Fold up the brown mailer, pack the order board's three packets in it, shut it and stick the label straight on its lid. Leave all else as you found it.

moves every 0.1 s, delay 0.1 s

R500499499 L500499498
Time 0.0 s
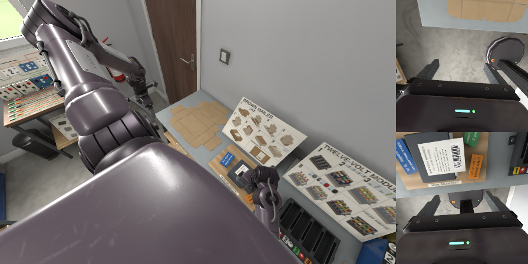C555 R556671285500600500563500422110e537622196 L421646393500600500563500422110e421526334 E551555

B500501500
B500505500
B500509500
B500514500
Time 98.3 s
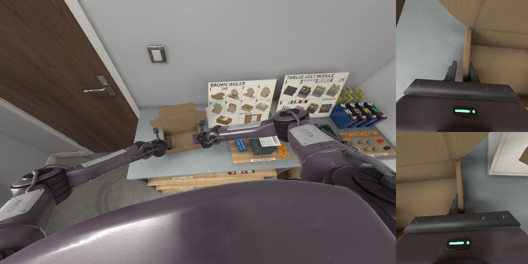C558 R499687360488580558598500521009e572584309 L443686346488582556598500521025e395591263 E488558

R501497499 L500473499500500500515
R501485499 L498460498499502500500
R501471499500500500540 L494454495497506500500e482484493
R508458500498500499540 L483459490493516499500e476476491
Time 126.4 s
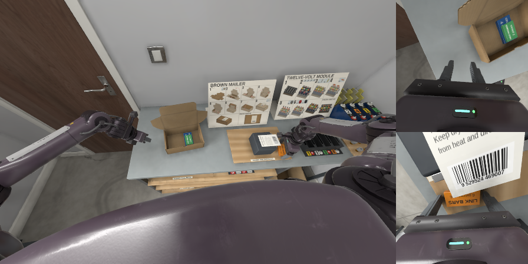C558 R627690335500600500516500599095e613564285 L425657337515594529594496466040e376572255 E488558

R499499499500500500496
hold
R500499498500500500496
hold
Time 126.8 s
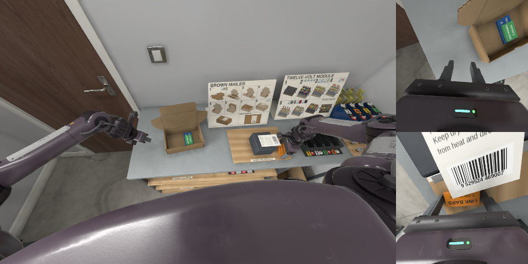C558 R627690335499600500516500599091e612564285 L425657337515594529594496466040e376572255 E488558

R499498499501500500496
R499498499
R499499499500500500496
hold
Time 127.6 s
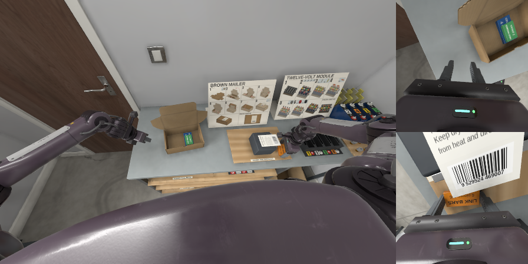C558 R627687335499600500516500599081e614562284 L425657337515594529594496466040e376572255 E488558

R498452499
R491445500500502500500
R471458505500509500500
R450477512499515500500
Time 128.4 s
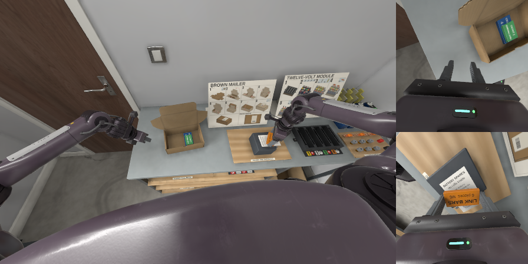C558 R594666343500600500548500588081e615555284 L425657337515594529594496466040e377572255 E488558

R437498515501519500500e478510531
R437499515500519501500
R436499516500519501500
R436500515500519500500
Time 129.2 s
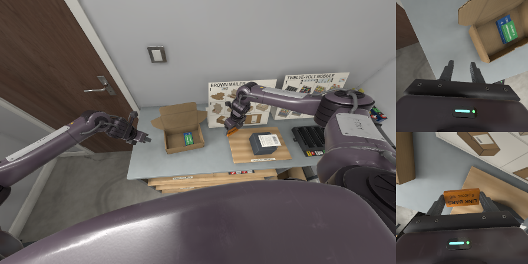C558 R539666357500600500588500548081e587565310 L425657337515594529594496466040e377572254 E488558

R436501501501514500500
R436502496500512501500
R435503492500509501500
R437504489500507500500e446508509
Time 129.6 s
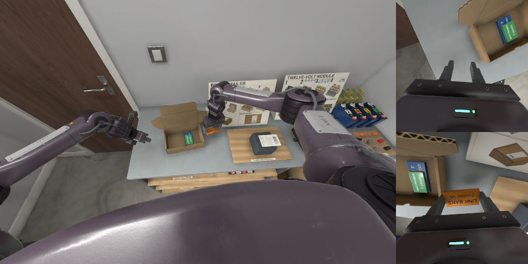C558 R510668356499600500595501532081e567572316 L425657337515594529594496466040e377571254 E488558

R439503488501507500500
R443502489501506500500
R455503489500505500500
R469501492500504501500
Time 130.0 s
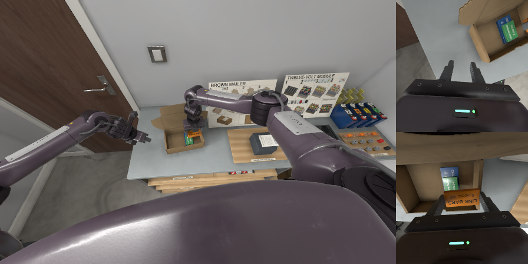C558 R488669352500600500597500524081e551574317 L425657337515594529594496466040e377571254 E488558

R485500496
hold
hold
hold
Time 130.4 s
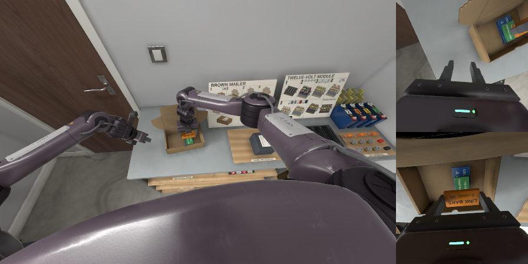C558 R482670351499600500598501521081e543575316 L425657337515594529594496466040e377572254 E488558

hold
hold
hold
R503498499
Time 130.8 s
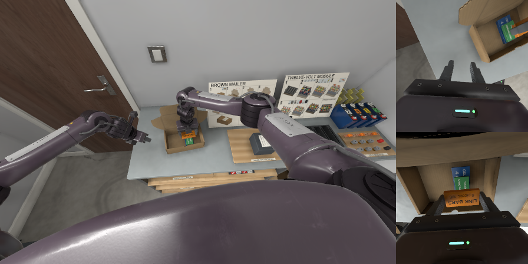C558 R482670351499600500598501521081e543575316 L425657337515594529594496466040e377571254 E488558

hold
R502499499
hold
R501499498
R501505498
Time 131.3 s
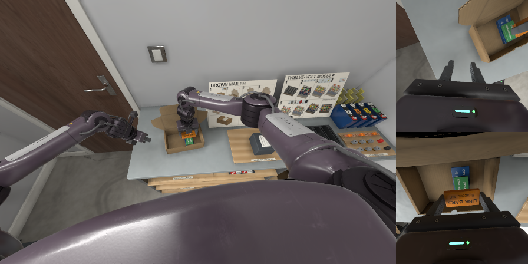C558 R482670351499600500598501521081e543575316 L425657337515594529594496466040e377571254 E488558

R501518499
R501527499
R502528499
R501522499
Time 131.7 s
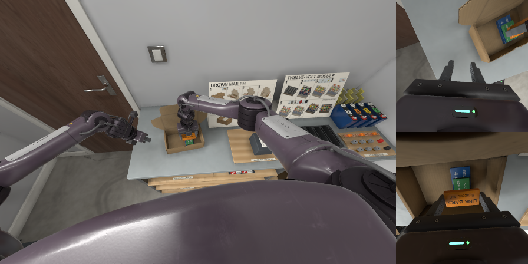C558 R482679351499600500598501521081e539579314 L425657337515594529594496466040e377571254 E488558

R501512499
R502504499
R502500498
hold
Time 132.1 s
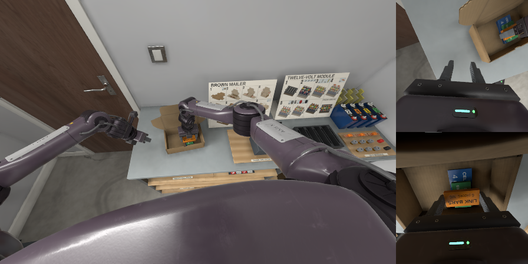C558 R482684351499600500598501521081e537581312 L425657337515594529594496466040e377571254 E488558

hold
R501498499
R501498499500500500510
hold
hold
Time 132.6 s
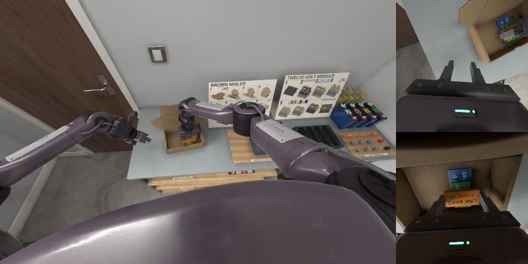C558 R482684351499600500598500521082e537581312 L425657337515594529594496466040e377571254 E488558

hold
R502492499
R502480499
R505468498500500500460e513484510 L502494501501504499500
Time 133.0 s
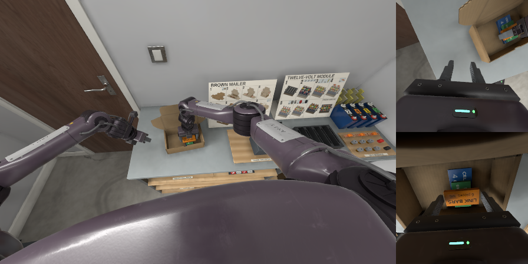C558 R482681351499600500598500521091e539579314 L425657337515594529594496466040e377571254 E488558

R512458498500500500460 L503486504502511497500
R525460498500499500460 L504476507503519496500
R543472497500498500500 L505467509504526494500
R553481500501490502500 L507462512506530493500
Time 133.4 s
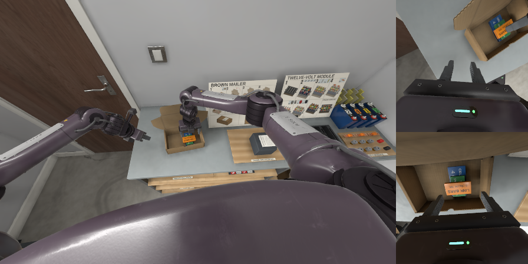C558 R487667351499600501598500522089e550573317 L426651339523593529587493451040e377569254 E488558

R554482505503477504500 L509461516507531491500
R547482508505468506500 L514463521508530489500
R537483509505465506500 L519467526510527487500
R528486508504468505500e530484492 L523473530511523485500
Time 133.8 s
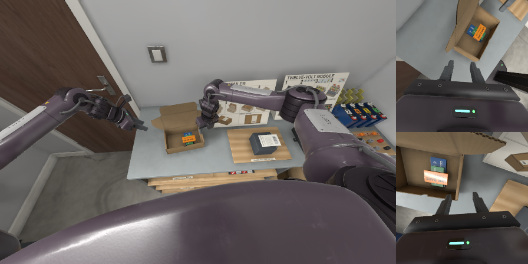C558 R511658354492600505583504556051e579566314 L430633348551584521551491414040e378564263 E488558

R520489507504475504489e522486493 L525479533511519483500
R512493504503485503500 L523484530509515485500
R505497500501493501500 L519488523507510489500
L512492513505506493500
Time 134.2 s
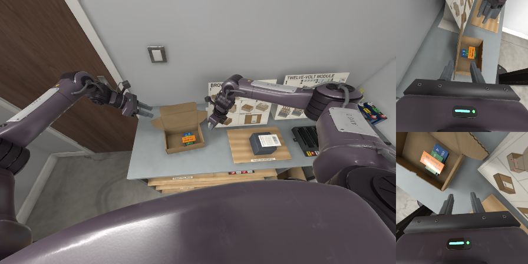C558 R518654356485599506562505579040e586563311 L439626360571568516526495404040e387563274 E488558

hold
R500499498500501500500 L500498498
hold
hold
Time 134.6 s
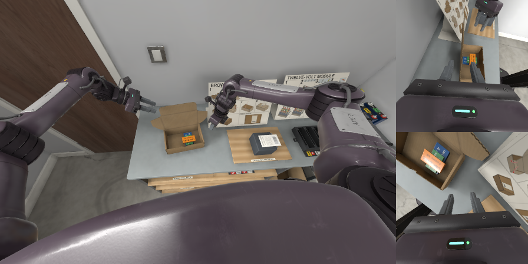C558 R518654356484599506560505580040e587562311 L442624364576563515521498402040e391562278 E488558

L501500499
hold
hold
R500499499
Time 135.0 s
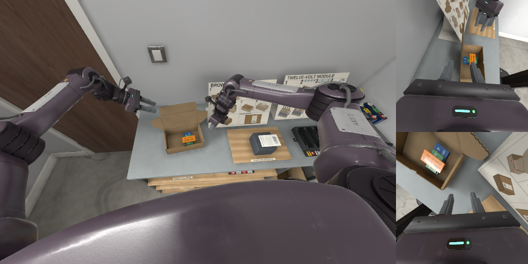C558 R518654356484599506561505579040e587562311 L442624364576563515521498402040e392562278 E488558

R500499499
hold
hold
L508505498501500500500
L515511498502500500486
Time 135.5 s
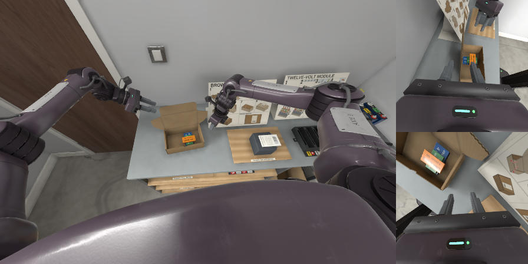C558 R518654356484599506561505579040e587562311 L443624364576563515521498402040e392562278 E488558

L519515499
L519514501
L516512501
L512508500500500500466
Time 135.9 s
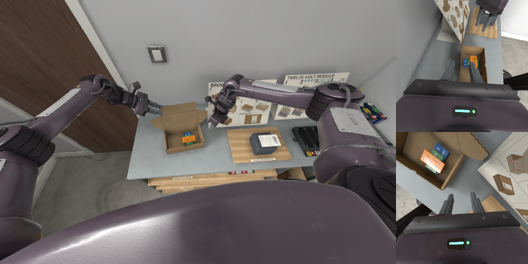C558 R518654356484599506561505579040e586562311 L450630365576563516521499402027e394566279 E488558

L506504499
hold
hold
R500499499 L500500497501500500500
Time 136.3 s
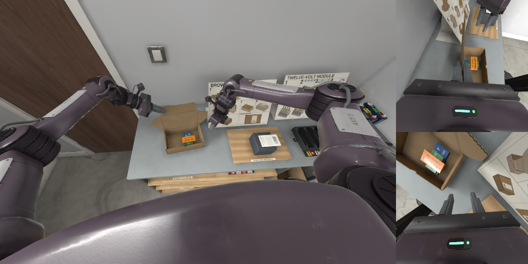C558 R518654356484599506561505579040e586562311 L453632365576563516521499402002e396568280 E488558

R500497500500499501500 L501501492506500501500
R500494500500498501500 L502501487512500503500
R500491499500498501500 L503502481519500504500e471512465
R499490499500497502500 L503503479524500505500
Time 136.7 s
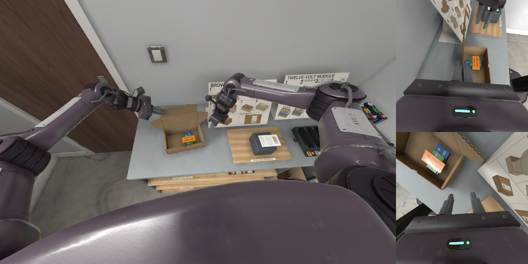C558 R518653357483598505559506581040e587562311 L453632362574563524521512403002e390570274 E488558

R499489500501497502500 L504505477528500506500
R499488502501497502500 L505507478532500506500
R499486502500496502500 L505509480535501507500
R499485502500495503500 L504509483537501507500
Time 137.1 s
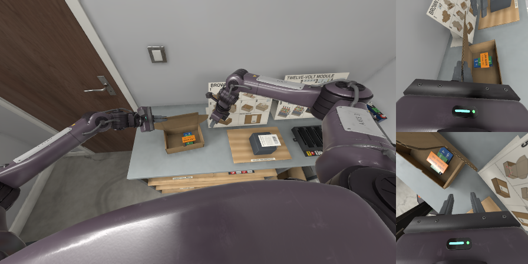C558 R518648358480598505555507583040e589560311 L455634354568553550518554418002e378576254 E488558

R499485504501493504500 L503510488536500507500
R499485505501492504500 L502510491535500507500
R499487507501491504500 L501510493534500507500
R499490508502490505500 L501510496534500507500
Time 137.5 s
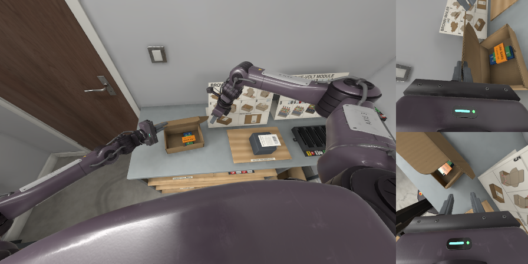C558 R517641360474596504545509589040e590558311 L456638349564528571509590457002e377582241 E488558

R498493509502489505500 L501510497534500507500
R498495509502489505500 L501510498534499507500e525529507
R497496509503489505500 L500510500533499507500
R498498509503489504500 L500509501532499507500
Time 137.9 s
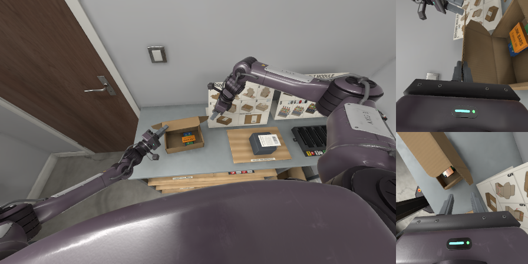C558 R516639364466594502529509595040e590557311 L456642348563496578499600506002e384593240 E488558

R498499510502489504500 L500508501530499507500
R497499510503489504500 L500507501528500506500
R497500510503489504500 L500506501523500505500
R498501509503489504500 L500504501516499503500
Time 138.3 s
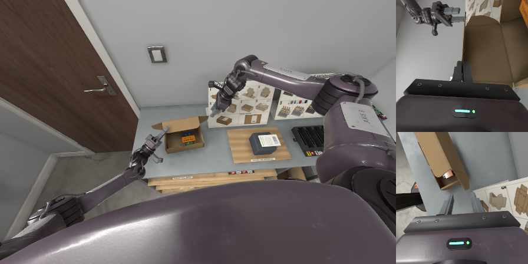C558 R515639369460592499512506599040e588557312 L456646349565469570490587548002e400606245 E488558

R497501508503489504500 L500498502500499500500
R497500508502490504500 L499493503484499496500
R497500507502491504500 L497489504471500493500
R497500506502492503500 L497487505463501491500e448460496
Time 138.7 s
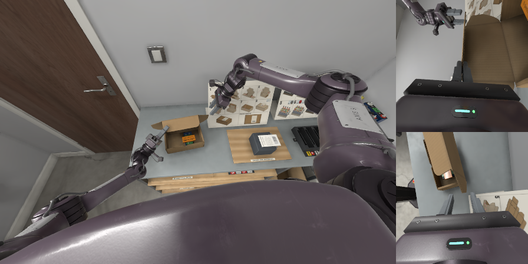C558 R514639374454589495494502600040e582557314 L456644351563478575493594533002e396603245 E488558

R498501506502493503500 L497487506459501491500
R499500506502494502500 L498487508459501491500
R500500504502494502500 L498488508462501492500
R499500504501495502500 L498490508466500493500
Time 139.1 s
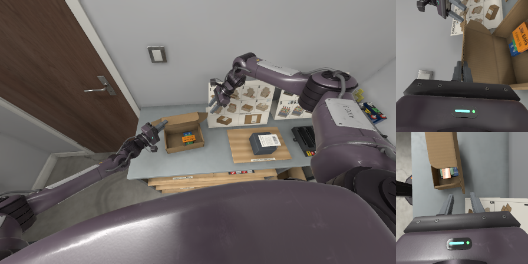C558 R513640377452587493483499599040e579557317 L455638355563517576506596474002e380585245 E488558

R499500503501496502500 L498493506474500494500
R500500502501497501500 L498496504482500496500
L499498501490500498500
R500499499
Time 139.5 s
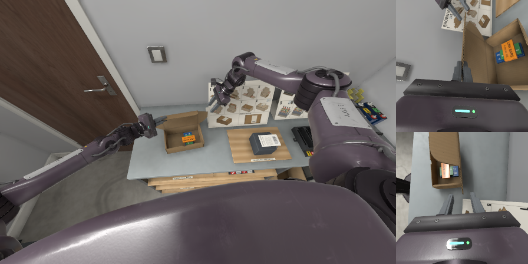C558 R513640378451586491479498598040e576557317 L454635357565533568511585448002e378580247 E488558

hold
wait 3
R499499498
R499499497
hold
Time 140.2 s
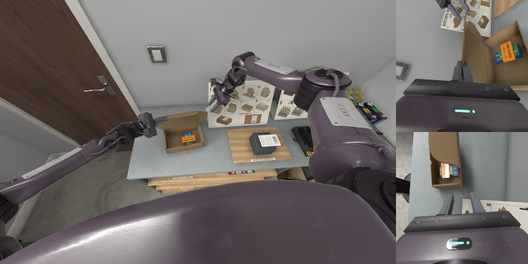C558 R513640378451587491479498598040e576557317 L454635357565534568512584447002e377580247 E488558

hold
hold
L500501499500500500528
hold
hold
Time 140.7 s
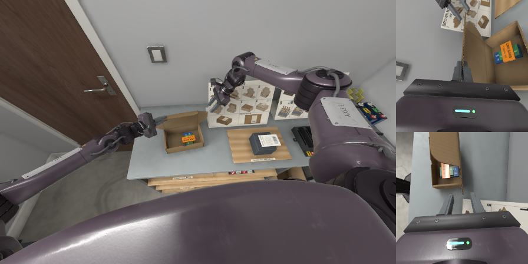C558 R513640378451587491479498598040e577557317 L454635357565534568512584447002e377580248 E488558

hold
hold
hold
L495496493500500500500
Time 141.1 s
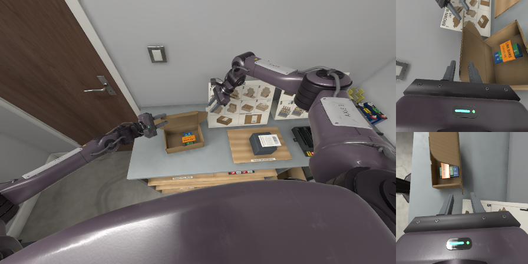C558 R513640377451587491479498598040e577557317 L454636357565534568512584446030e378580247 E488558

L485490485498500500500
L473489482491499499510
L463491485481499498500
L461498494472499498500
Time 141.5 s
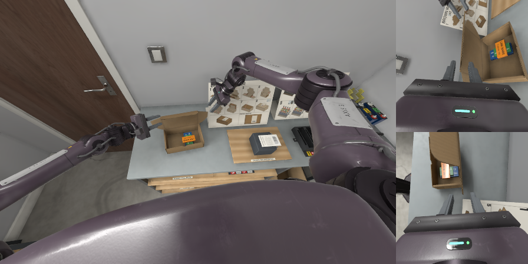C558 R513640378451587491479498598040e577557317 L444632351565543563513575435030e372572241 E488558

L464505505466498498500
L469509512463497498500e512487545
L471509513463497498500e520484557
L476508511465497501500e529481563
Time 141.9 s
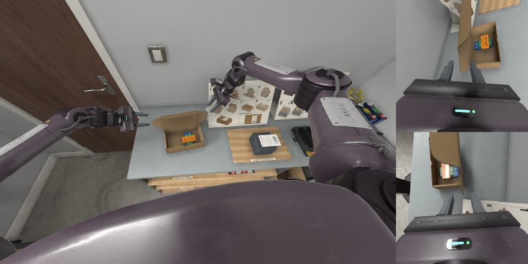C558 R513640378451587491479498598040e577557317 L429636355565567536519531407040e376566257 E488558

R501499498 L486508509469497507500
L497506508478497512500
L507505505489498514500
L510504500496499512500
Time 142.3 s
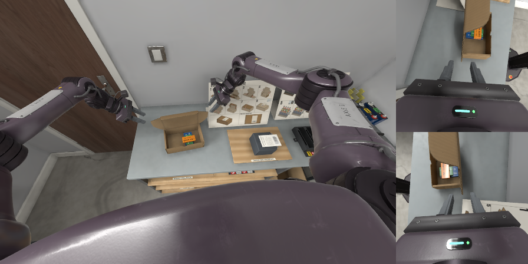C558 R513640377451587491479498598040e577556316 L426639358553584513521502402040e388559275 E488558

L506502498499500506500
hold
hold
hold
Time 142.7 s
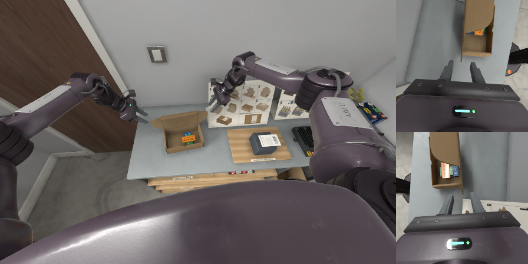C558 R513640377451587491479498598040e577556317 L427640359549587512521502402040e389559277 E488558

R496507498501499500500 L505507500501500500500
R492514497502499501486 L510514501502500500486
R490517496 L511517501
R491516497e486505504 L510516501
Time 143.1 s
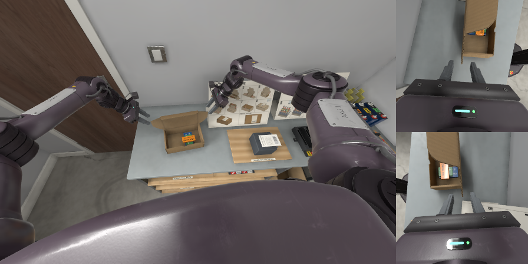C558 R511644377450586492478496598040e576558317 L429644359549586514521504402040e390561277 E488558

R492513497e486505504 L508514500
R494509497501500500473e488505504 L506510500500500500468
R497505497e491504503 L504504499
R500501498500500500500
